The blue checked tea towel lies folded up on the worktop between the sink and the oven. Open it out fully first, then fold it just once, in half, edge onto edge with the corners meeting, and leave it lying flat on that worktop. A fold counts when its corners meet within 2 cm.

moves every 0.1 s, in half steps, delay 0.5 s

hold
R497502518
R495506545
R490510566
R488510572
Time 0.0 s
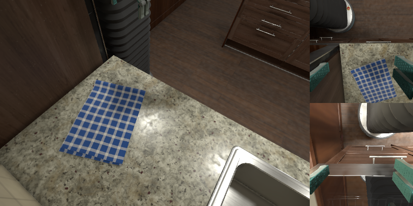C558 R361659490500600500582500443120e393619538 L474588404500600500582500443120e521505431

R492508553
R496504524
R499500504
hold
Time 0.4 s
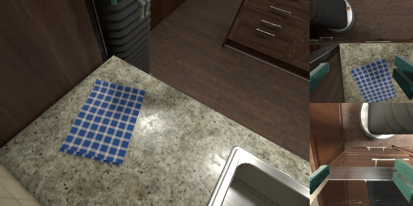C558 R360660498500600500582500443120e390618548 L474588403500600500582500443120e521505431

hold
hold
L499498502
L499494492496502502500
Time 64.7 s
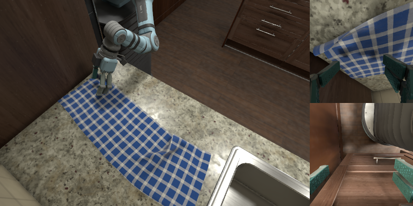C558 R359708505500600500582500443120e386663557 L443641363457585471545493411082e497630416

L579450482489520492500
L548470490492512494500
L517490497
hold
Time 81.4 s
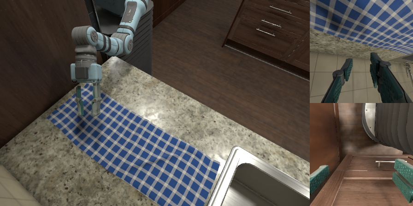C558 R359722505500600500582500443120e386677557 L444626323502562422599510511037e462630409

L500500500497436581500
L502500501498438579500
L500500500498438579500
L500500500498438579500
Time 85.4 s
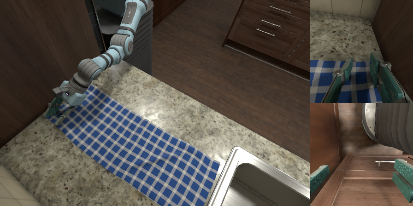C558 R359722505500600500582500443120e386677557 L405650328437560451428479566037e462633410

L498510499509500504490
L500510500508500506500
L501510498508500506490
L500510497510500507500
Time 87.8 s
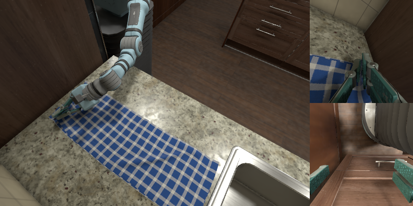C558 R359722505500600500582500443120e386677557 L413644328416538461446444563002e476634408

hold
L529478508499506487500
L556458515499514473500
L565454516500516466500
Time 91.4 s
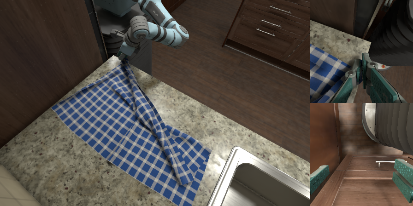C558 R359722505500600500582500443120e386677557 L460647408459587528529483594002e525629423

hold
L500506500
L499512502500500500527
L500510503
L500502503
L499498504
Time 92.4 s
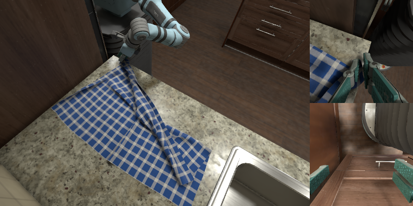C558 R359722505500600500582500443120e386677557 L460649409458586528529483594023e526628424

L503426485506508526500
L504422463498508530500
L500434441488506531500
L496454429477504526500
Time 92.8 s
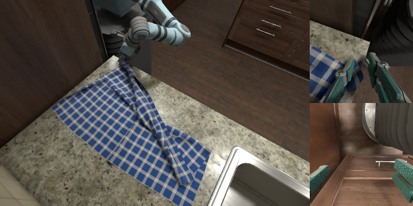C558 R359722505500600500582500443120e386677557 L460648409458586528529483594029e527627424

L494468425469500517500
L493476429464496509500
L494476432461496504500
L494478435459494503500
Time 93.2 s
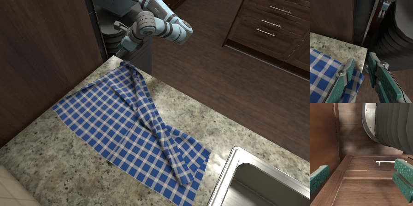C558 R359722505500600500582500443120e386677557 L461634404445578531536489593029e526623422

L495478433461494504500
L500478427461496507500
L506480419462498510507
L518484408464500509500
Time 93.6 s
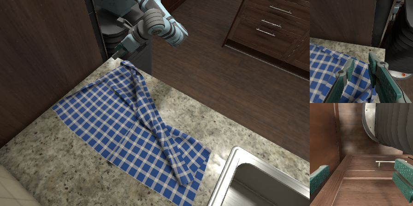C558 R359722505500600500582500443120e386677557 L460627389437576514537513592029e520623417

L530488401467502509500
L540494401471502507500
L549500402474502506500
L550504411475502504500
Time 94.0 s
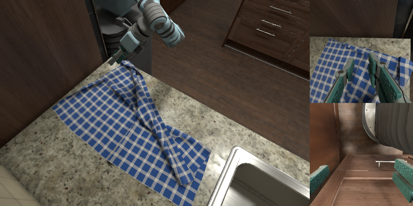C558 R359722505500600500582500443120e386677557 L460622374433574492534539585029e518623415

L545504422479502502500
L528504453486500500500
L510502482
hold
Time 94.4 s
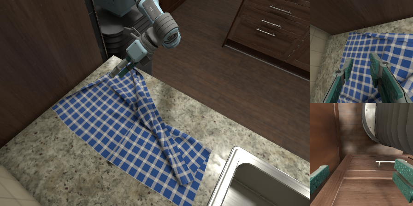C558 R359722505500600500582500443120e386677557 L468620352427566479533560573037e512620411

hold
L500498497468522487500
L500498497436548477500
L500498500425560472500
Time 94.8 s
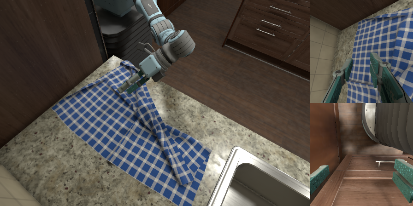C558 R359722505500600500582500443120e386677557 L474621342425562475533567566037e507614408

L502498501426562473500
L500498500425564472500
L500500500426564473500
L500502500425564472500
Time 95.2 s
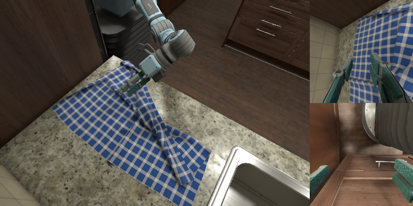C558 R359722505500600500582500443120e386677557 L474621341427562473545575550037e508615409

L499500502423564473500
L499500502423562473500
L500498500425564472500
L500498500425564472500
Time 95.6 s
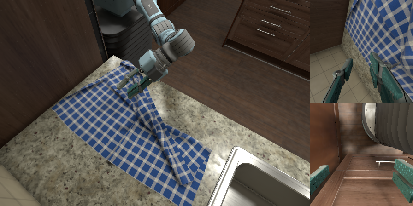C558 R359722505500600500582500443120e386677557 L474621341426562472567571480036e508614409

L500500500423564471500
L500500500422564472500
L500500500423564473500
L500500500425564472500
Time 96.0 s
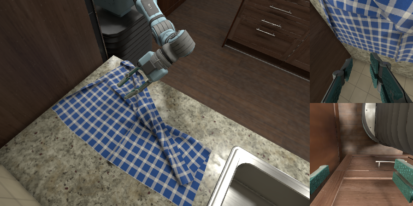C558 R359722505500600500582500443120e386677557 L474621341426561472553529420036e508614409

L500500500423564471500
L499498502422564472500
L499500502430560475500
L500500500455538484500
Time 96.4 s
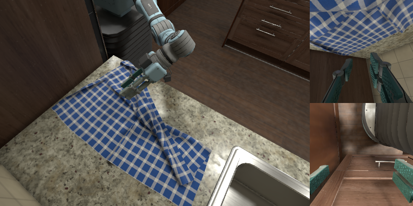C558 R359722505500600500582500443120e386677557 L474621341425561474510471405036e507614409

L500500500483514493500
hold
hold
L511502488498496486500
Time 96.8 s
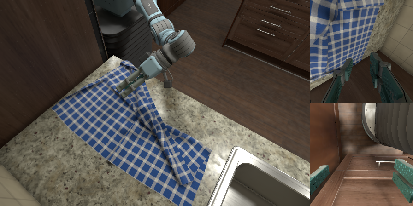C558 R359722505500600500582500443120e386677557 L474621341426562474461428442036e507613408

L522506479492492473500
L526506474490490469500
L526506474488490468500
L527504472487490466500
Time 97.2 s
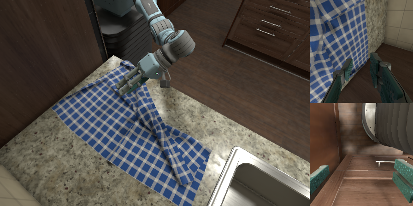C558 R359722505500600500582500443120e386677557 L474621341426562474451424457037e507613408

L528506471485490465500
L528506471485490470500
L529508472482490470500
L531508470480488469500
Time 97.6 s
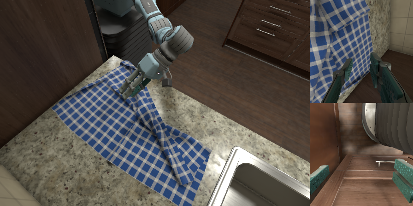C558 R359722505500600500582500443120e386677557 L479622337439572468441431458037e503610407

L531510470482488470500
L529510469481490472500
L533512467479490471500
L538514463479490471500
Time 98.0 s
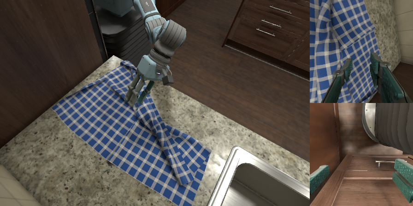C558 R359722505500600500582500443120e386677557 L485624331460580456428442461037e501611406

L543514459479490471500
L546516454479490471500
L553518449478490472500
L556518444479492473500
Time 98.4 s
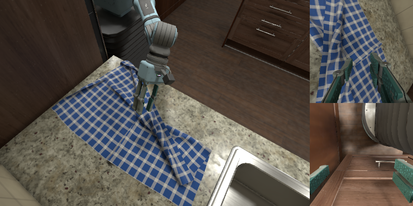C558 R359722505500600500582500443120e386677557 L491626324480580443420453462037e500616406

L559520444481492475500
L548530453484494477500
L537540465488494482500
L518550481495496489500
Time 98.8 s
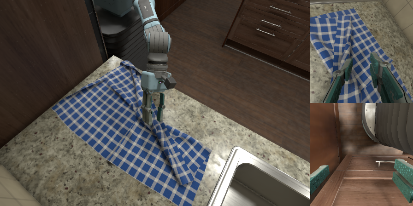C558 R359722505500600500582500443120e386677557 L501630315501572431414466463037e499619406

L507554493499496494500
L501538498
hold
hold
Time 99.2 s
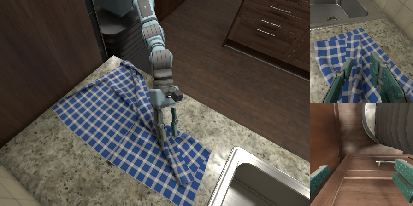C558 R359722505500600500582500443120e386677557 L511636305515563424411476462037e496617405

hold
hold
L502510501
L502522501499502502500
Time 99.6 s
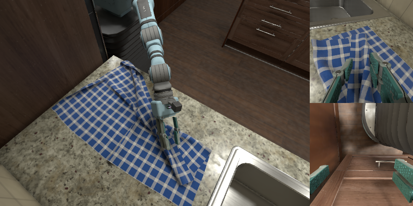C558 R359722505500600500582500443120e386677557 L513644303519562424411479460037e495619406

L502528501
L502524501
L499518502
L497510500
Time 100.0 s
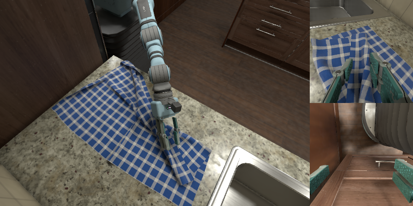C558 R359722505500600500582500443120e386677557 L513645303519562424411479460037e495619406

L500506500
L500506500
hold
hold
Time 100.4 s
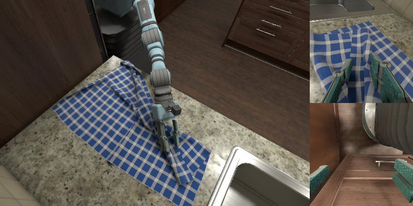C558 R359722505500600500582500443120e386677557 L513650303518561423410478461037e496622407

L498508499503500500500
L498512499504500498500
hold
hold
hold
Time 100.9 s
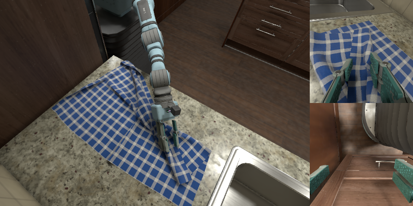C558 R359722505500600500582500443120e386677557 L513650303518561423410478461036e496623407

L498512499502500501493
L498512496502500504500
L498512496501500508490
L501512498500500510500
L503512500498500510490
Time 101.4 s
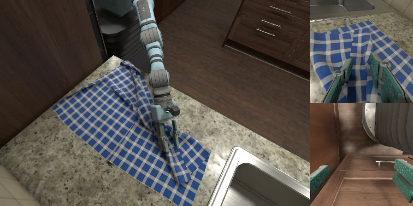C558 R359722505500600500582500443120e386677557 L513650303519561423410479461037e496622406

L501512498496500512500
L501514498497500515491
L503514500496500517500
L504514501496500517494
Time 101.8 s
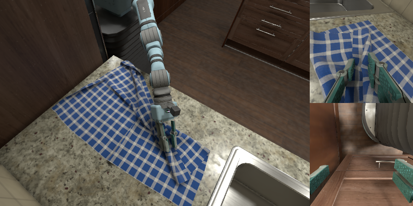C558 R359722505500600500582500443120e386677557 L513650303516561423411475461027e496621406

L504514501495500518494
L504514498497500515500
L502514497
hold
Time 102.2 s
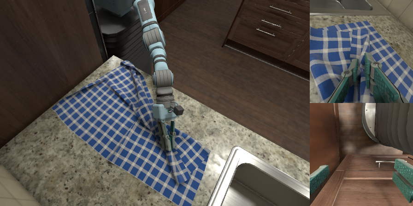C558 R359722505500600500582500443120e386677557 L512651303510559420414464463012e499624408

hold
L504494501502498497500
L507482507505498493500
L515472518505498493495
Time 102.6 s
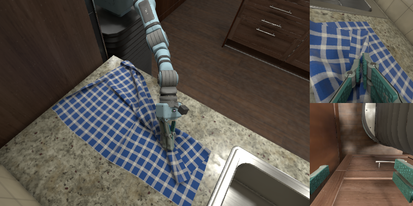C558 R359722505500600500582500443120e386677557 L513651303504556417419454465004e502625409

L522466528501498496500
L529464535500498497500
L529468535
L518482523
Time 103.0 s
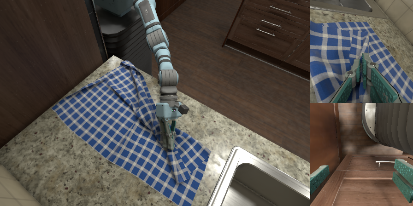C558 R359722505500600500582500443120e386677557 L513649303506557418418456463003e503626409

hold
hold
hold
hold
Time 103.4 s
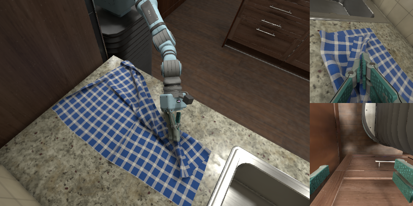C558 R359722505500600500582500443120e386677557 L519642310509557418417458462002e512628414

hold
L500500500
hold
L502498504503500500500
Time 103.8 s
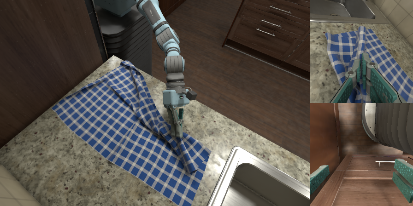C558 R359722505500600500582500443120e386677557 L519642311509558419417458462002e514628415

L521490522515496503500
L539484542527492504500
L550484554533488501500
L555486561534484497500
L557494562533482494500
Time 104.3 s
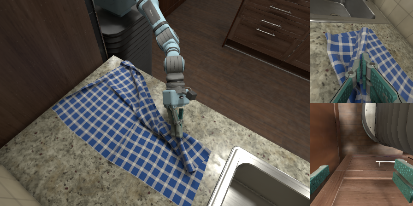C558 R359722505500600500582500443120e386677557 L519642311509558419417459462002e514628414

L557502562531482490500
L555510561531480487500
L555516561529478486500
L550522557526480487500
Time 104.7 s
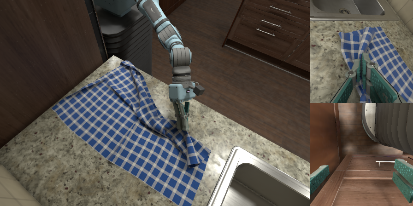C558 R359722505500600500582500443120e386677557 L528639319512571431421465450002e516621414

L545526551524482487500
L538528546521484488500
L533530543521484488500
L521518527513490492500
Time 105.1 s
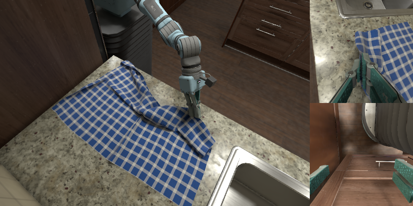C558 R359722505500600500582500443120e386677557 L541640333527584452428485432002e517618414

hold
hold
L499500502
hold
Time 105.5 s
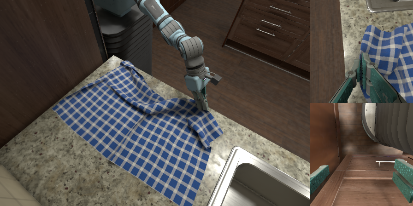C558 R359722505500600500582500443120e386677557 L549645342538586467435500424002e519620415

hold
hold
L500508500
L500516500500500500532
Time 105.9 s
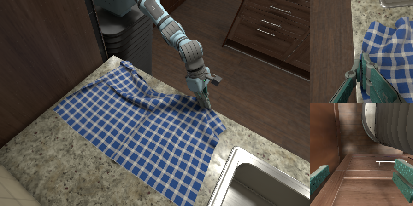C558 R359722505500600500582500443120e386677557 L550646344541587472437505422002e519620415

L500512500
hold
L499500502
hold
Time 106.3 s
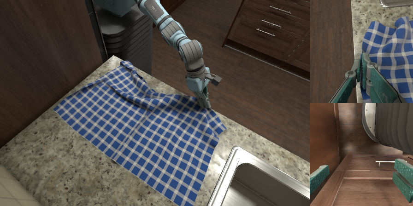C558 R359722505500600500582500443120e386677557 L550647344541587472437505422002e519620416

hold
hold
L500496500
L500494500
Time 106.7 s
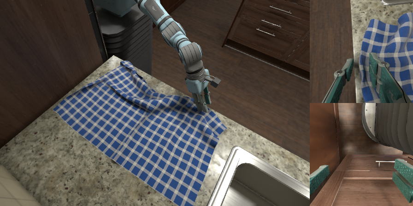C558 R359722505500600500582500443120e386677557 L550649344541587472437505422034e520621416

hold
hold
hold
L498462499500510510500
L492430494501520523480
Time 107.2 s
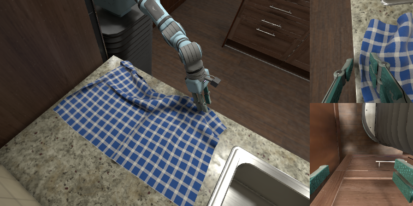C558 R359722505500600500582500443120e386677557 L550648344541587472437505422034e519621416

L467430492503526524500
L438450484502528518500
L416468478501528513500
L402482473499528509500
L396490474494526505500
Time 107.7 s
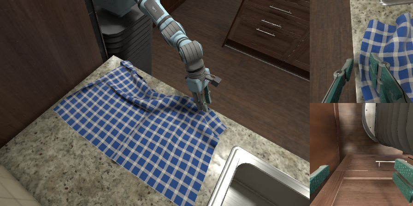C558 R359722505500600500582500443120e386677557 L550641344532590470432500427033e518615414

L398492475492526504500
L395492476492526501500
L395492476491526499500
L395494476488526499500
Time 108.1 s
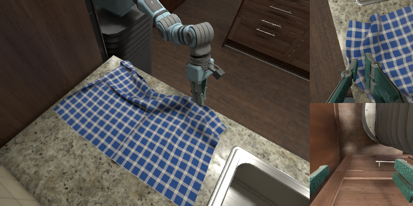C558 R359722505500600500582500443120e387677557 L536633340517592466420493441014e511610410

L395496476486526500500
L397500477482526502500
L397502477479528502500
L406504478475526504500
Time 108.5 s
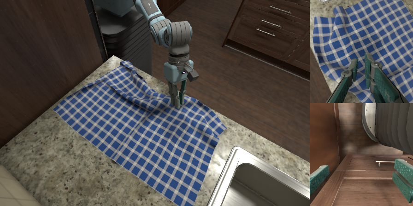C558 R359722505500600500582500443120e387677557 L515631335509590458411489457014e503615407

L412506480471524507500
L413510481470522508500
L413512481471522507500
L407514479472522502500
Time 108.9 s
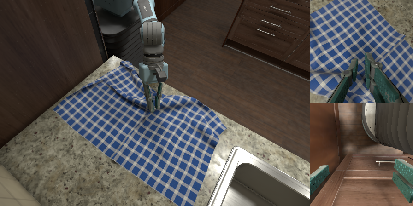C558 R359722505500600500582500443120e386677557 L493630330501585447404486476014e495621406

L401516477471522499500
L397518477473522496500
L394518477477520491500
L401522477484514484500
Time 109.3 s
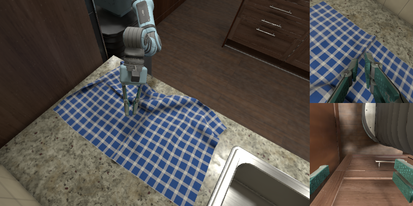C558 R359722505500600500582500443120e386677557 L474632325489572432402481495014e493631408

L413530478489510480500
L438544481494504481500
L469552485499498484500
L490538493
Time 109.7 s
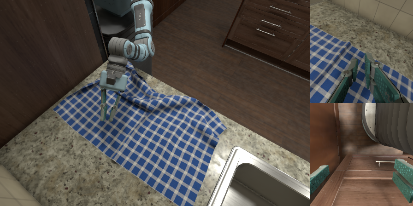C558 R359722505500600500582500443120e386677557 L453635320479559422402484514014e481638410

hold
L502502501
L500500500500498500500
hold
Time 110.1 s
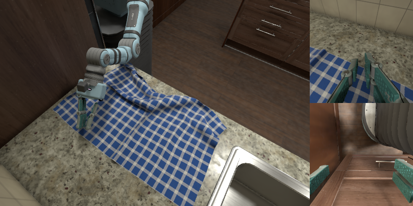C558 R359722505500600500582500443120e387677557 L437643316483557420402498519014e467638411

hold
L500510500
L501520498
L501520498
